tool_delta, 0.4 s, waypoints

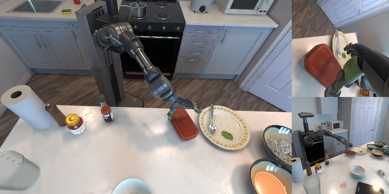R 186 575 362, 15 92 -38, 95 -2 33, 83, tips 16 -16 107, 25 115 100, 7 117 105, -12 117 101, -33 110 81. Camera 688, 2 78 63, 100 -2 0

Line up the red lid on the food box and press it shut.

R516483451500500500500t500499500i500500500m500500500r500500500l500500500
